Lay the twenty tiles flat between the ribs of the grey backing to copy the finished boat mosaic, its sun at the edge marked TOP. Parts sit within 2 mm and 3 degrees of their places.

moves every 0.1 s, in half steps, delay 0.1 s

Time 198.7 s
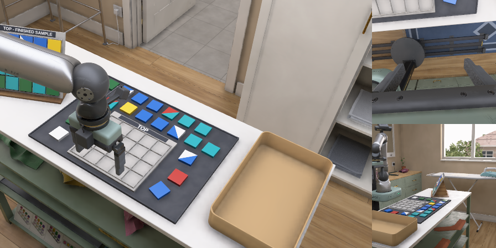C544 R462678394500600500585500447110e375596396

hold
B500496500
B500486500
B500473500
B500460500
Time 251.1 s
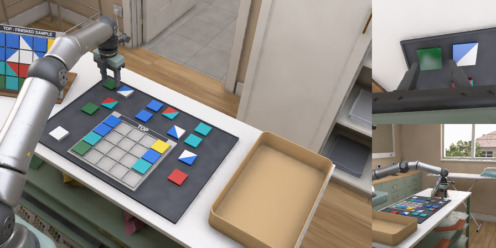C544 R446732534500600500582499442054e423661448

hold
hold
hold
hold
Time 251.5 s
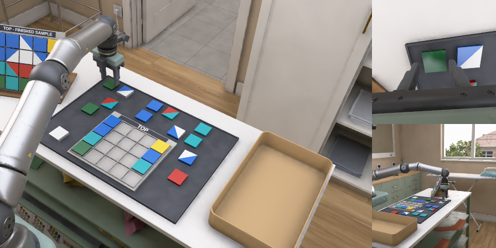C544 R446732536500600500582500443054e423663449

hold
R502500501
hold
R503500499
hold
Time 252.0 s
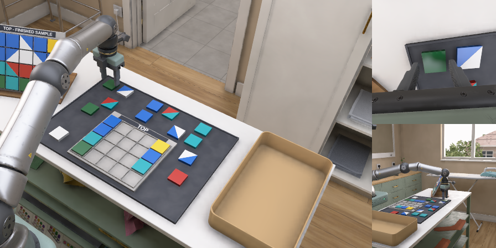C544 R446732536500600500582500443054e423663449

hold
R502508501500498500500
R502518501500496500500
R502518501
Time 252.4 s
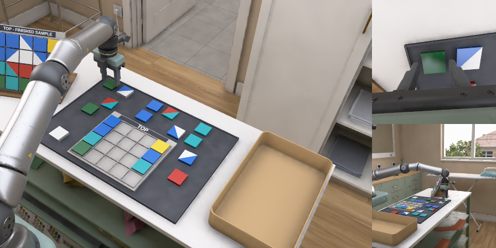C544 R446733536500600500582500443054e423663449

R500512500
hold
hold
hold
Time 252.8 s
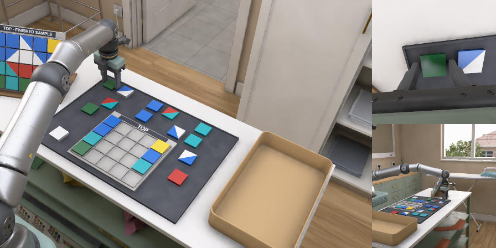C544 R446736536500600500583500444054e423665449

R500500500500500500487
hold
hold
hold
R501496498
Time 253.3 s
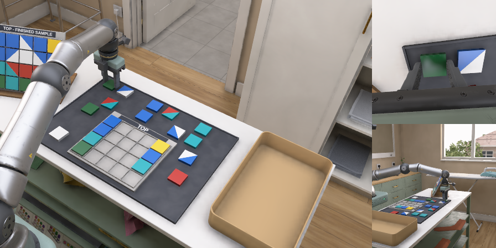C544 R446736536500600500583500444045e423665449

R503486495500500500494
R504474484
R507464468
R514466445
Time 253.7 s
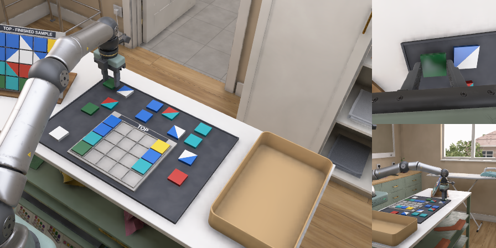C544 R447732533500600500583500444045e423660448

R522478420
R528488400e492398445
R532490386e495404439
R531492381497498501500
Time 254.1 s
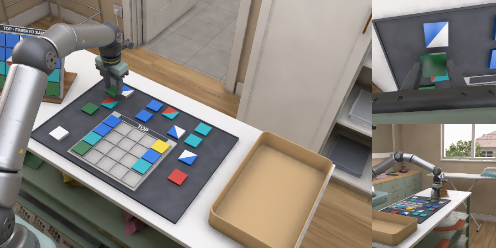C544 R452727514500600501583500444045e421638437

R532494378
R532498378
R532498378
R533498380500498500500
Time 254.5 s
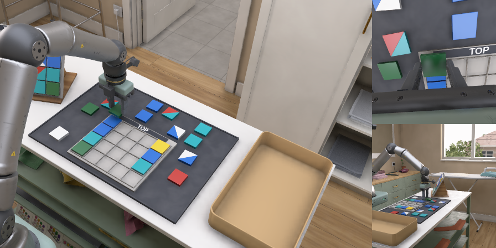C544 R460726487500600501583500445045e422620422

R533500380
R534502378
R533504380
R533504380
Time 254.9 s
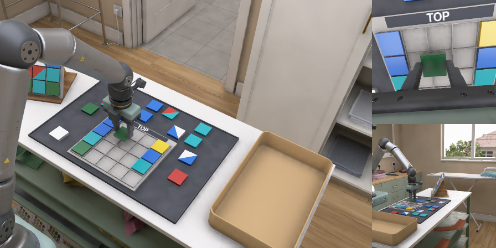C544 R467727460500600501584501446045e425609407

R533506380497498501500
R530508387
R526510403
R520508429
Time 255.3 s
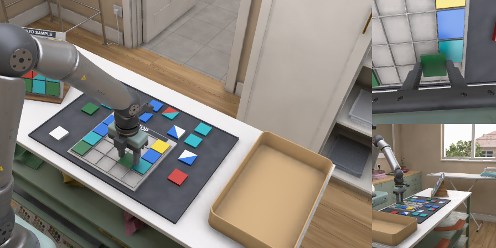C544 R474728435500600500584501446045e428604395

R513506455
R506504474
hold
hold
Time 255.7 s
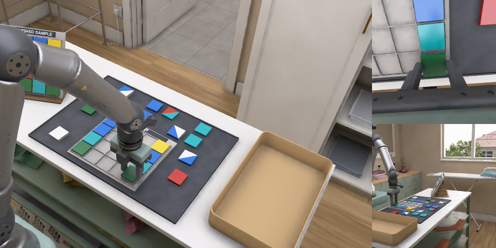C544 R476729426499600500584500446045e429602390

hold
R501508498
R502516496
R501516498
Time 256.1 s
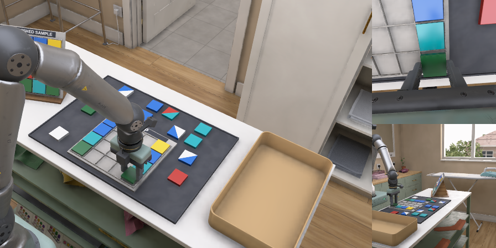C544 R477731425500600500584500446045e429602391

R500512500
R500510500
R501508498
hold
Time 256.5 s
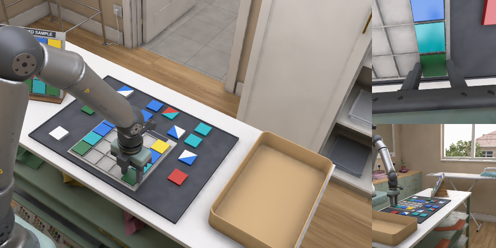C544 R477733425499600500585500447045e431603392

hold
R501502498500500500514
R501502498500500500509
hold
hold
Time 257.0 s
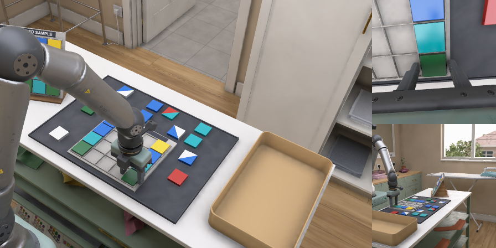C544 R477734425499600500585501447054e431604392

R500498500
R499490502
R498482508501496498500
R497474523501490498500
